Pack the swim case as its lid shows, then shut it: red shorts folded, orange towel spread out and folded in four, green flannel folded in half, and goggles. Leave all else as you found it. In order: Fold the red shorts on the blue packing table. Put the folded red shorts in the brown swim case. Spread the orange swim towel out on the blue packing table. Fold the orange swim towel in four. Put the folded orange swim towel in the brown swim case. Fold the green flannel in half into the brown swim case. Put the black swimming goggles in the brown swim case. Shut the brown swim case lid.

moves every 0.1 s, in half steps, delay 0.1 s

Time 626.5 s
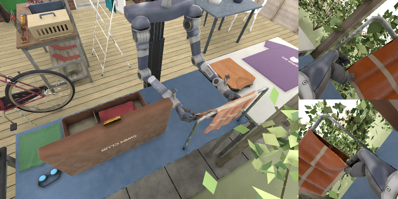C553 R578711380595500470470500405000t515541625i521552626m504550625r488547622l472549610e494721485 L644707397470500404404500530036t515479624i521428626m504428626r487427622l472425609e608715526

hold
hold
hold
hold
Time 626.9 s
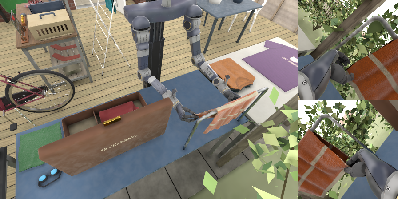C553 R578711380595500470470500405000t515541625i521552626m504550625r488547622l472549610e494721485 L644707397470500404404500530036t515479624i521428626m504428626r487427622l472425609e608715526

R494488508504500501500
R487478516507500503500
R485476519509500505500
R483476517509500505500
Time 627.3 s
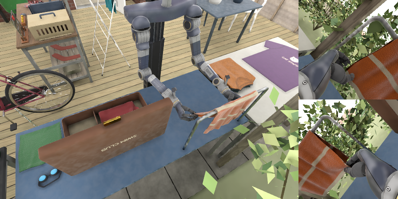C553 R576708382595503470470504405000t515541625i521552626m504550625r488547622l472549610e496722489 L644707397470500404404500530036t515479624i521428626m504428626r487427622l472425609e608715526

R485476516509500505500
R485476516511500506500 L499498502
R486476517511500506500
R486476517509500505500e494500498
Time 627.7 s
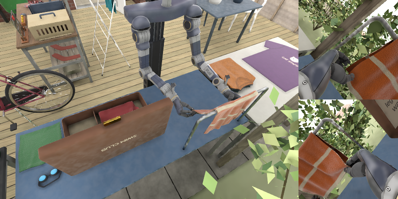C553 R572703385595509470469510405000t515541625i521552626m504550625r488547622l472549610e497722491 L644707397470500404404500530036t515479624i521428626m504428626r487427622l472425609e608715526

R485476516509498505500
R485476516509498505500
R486476517509500505500
R487478516509500505500
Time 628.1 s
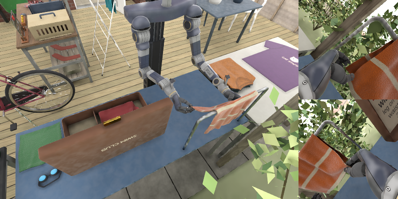C553 R569699389595515471469515406000t515542625i521552626m504550625r488547622l472549610e496722491 L644707397470500404404500530036t515479624i521428626m504428626r487427622l472425609e608715526

R491484511
hold
hold
hold
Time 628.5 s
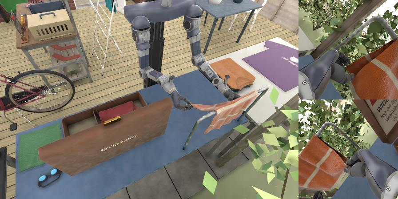C553 R568696390594518472469518407000t515542625i521552626m504550625r488547622l472549610e496722490 L644707397470500404404500530036t515479624i521428626m504428626r487427622l472425609e608715526

hold
hold
hold
hold
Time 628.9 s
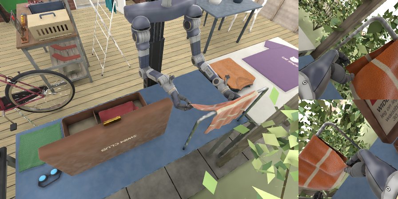C553 R568696390594518472469518407000t515542625i521552626m504550625r488547622l472549610e496722490 L644707397470500404404500530036t515479624i521428626m504428626r487427622l472425609e608715526

hold
L491506505t500508500i500493500m500492500r500492500l500493500
L485514509t500512500i500488500m500488500r500488500l501491501
L481516508
L483512505498502499500l500496500
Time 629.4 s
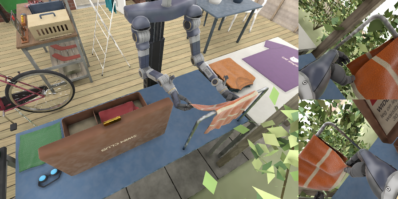C553 R568696390594518472469518407000t515542625i521552626m504550625r488547622l472549610e496722490 L641710398470500404404500530056t514488624i521417626m504417626r487417622l473416610e606716527

L482512500l500497500
L484512497
L479510494
L481506492
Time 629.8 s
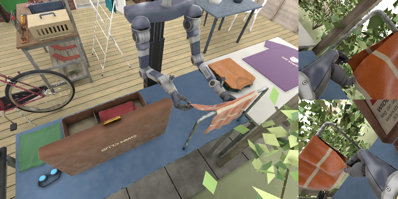C553 R568696390594518472469518407000t515542625i521552626m504550625r488547622l472549610e496722490 L638713397470500405405500530060t514490624i521416626m504416626r487416622l473413610e606716528

L479506488
L480506484
L480504481
L481502479
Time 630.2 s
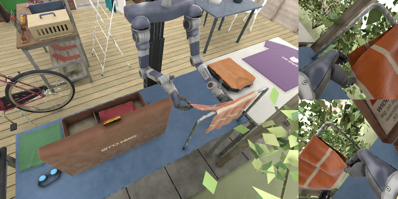C553 R568696390594518472469518407000t515542625i521552626m504550625r488547622l472549610e496722490 L633714393469500405405501531060t514491624i521416626m504416626r487416622l473413610e604716524

L487498487
L494498498
hold
hold
hold
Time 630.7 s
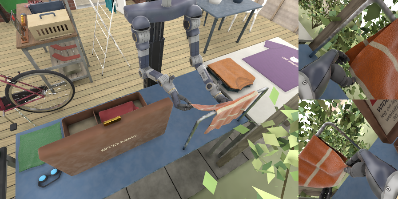C553 R568696390594518472469518407000t515542625i521552626m504550625r488547622l472549610e496722490 L632715391470500405405501530060t514491624i521416626m504416626r487416622l473413610e603715522

L499498502
R500500500
R502506488498500499500 L502496501499508502500
R505510478495500496500 L503494503499516502500
R506512474494500498500 L509498505500518500500
R505514475494500498500 L508500506500520500500
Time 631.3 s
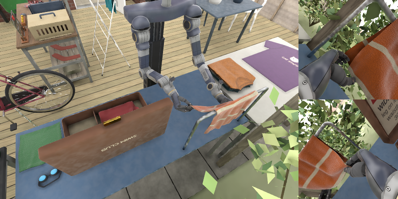C553 R569698387595515472469516406000t515542625i521552626m504550625r488547622l472549610e497722489 L632714391462499407407500538060t515491624i521416626m504416626r487416622l473413610e615711524

R505514475493500497500 L508500506500520500500
R505514475493500497500 L505500507501518498500
R503512474494502495500 L503498505501518498500
R504514473495502496500 L503500505500520500500
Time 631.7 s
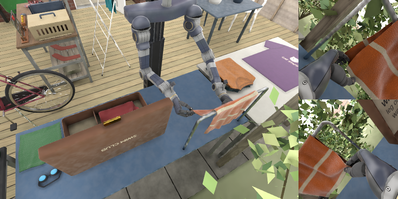C553 R570701380595512471470512405000t515542625i521552626m504550625r488547622l472549610e497721486 L633714392450499414414500550060t515491624i521416626m504416626r487416622l473413610e630700525

R506514474494500498500 L505498504500520500500
R505512475493500497500 L505498504502520501500
R503514474493500497500 L505498504502518501500
R503512474494500498500 L505498504500518500500
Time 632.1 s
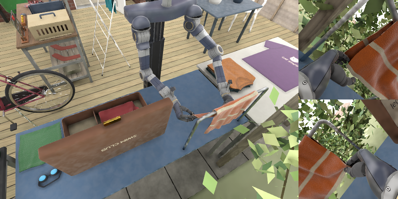C553 R572704374595508470470508405000t515542625i521552626m504550625r488547622l472549610e497720481 L634715393437500422422500563060t515491624i521416626m504416626r487416622l473413610e638689521

R501508486
hold
L495498503
R497498503
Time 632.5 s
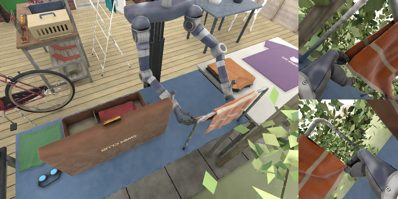C553 R572706371595507470470507405000t515542625i521552626m504550625r488547622l472549610e497719480 L635715393433499426426500567060t515491624i521416626m504416626r487416622l473413610e639686519

hold
L500498497
L502494491
L502492488501502498500
